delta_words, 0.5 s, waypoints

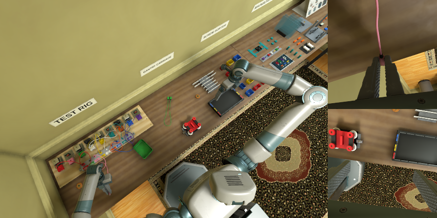R 396 951 531, 0 100 0, 81 0 59, 128. L -382 1288 -69, 14 86 -49, 95 2 31, 11. Base. Camera 1353, 0 92 40, 100 0 0

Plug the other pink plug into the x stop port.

R right 0 tipaway 0 L left 118 up 93 away 73 tipaway 30 ccw 5 tipleft 18 close 11 B500500500
